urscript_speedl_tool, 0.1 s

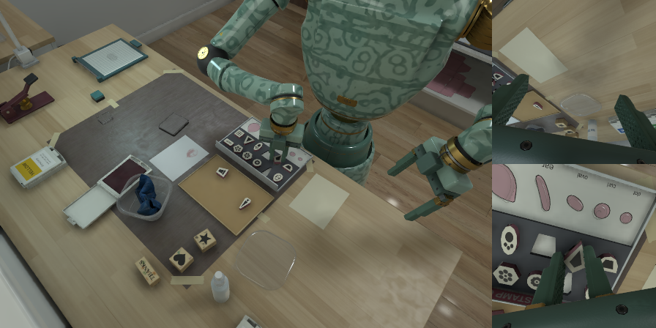R 106 723 578, 0 100 -1, 97 0 -23, 23. L 344 577 366, -41 91 -2, 5 0 -100, 100. Base. Camera 753, 2 80 60, 100 -2 0

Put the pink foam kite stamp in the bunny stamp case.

speedl(in_tool([-0.002, 0.000, 0.033, 0.00, 0.00, 0.00]), a=5) # right
rq_move(226) # right
speedl(in_tool([0.000, 0.000, 0.000, 0.00, 0.00, 0.00]), a=5) # left
rq_move(23) # left
set_base([0.000, 0.000, 0.00])
